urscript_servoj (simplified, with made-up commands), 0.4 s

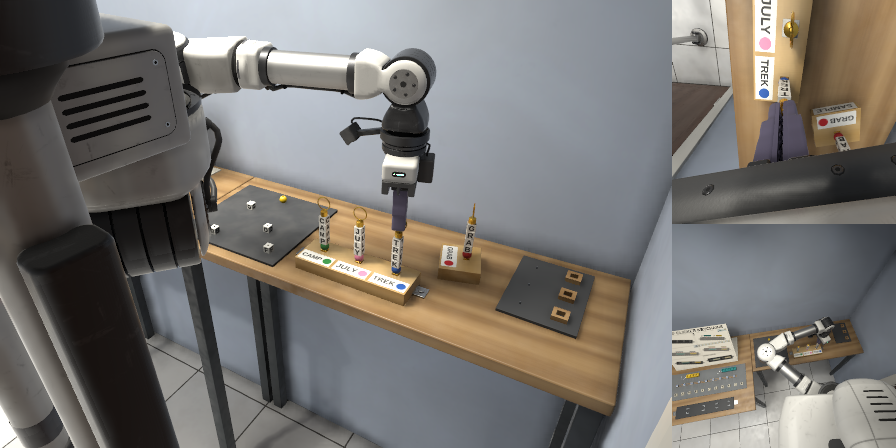R joints -58 97 85 126 81 90 -6, 621 -42 925, -1 0 -100, 89 45 -1, 2. Torso joints 617. Base. Camera 50 -386 1323, 66 54 -52, 63 -77 -1
servoj([-1.0051, 1.6970, 1.4843, 2.2048, 1.4115, 1.5635, -0.0964])
rq_move(251)
set_torso([0.617])
set_base([0.000, 0.000, 0.0000])

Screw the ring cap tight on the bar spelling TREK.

servoj([-0.9956, 1.6423, 1.4576, 2.2032, 1.4404, 1.6226, 0.7130])
rq_move(255)
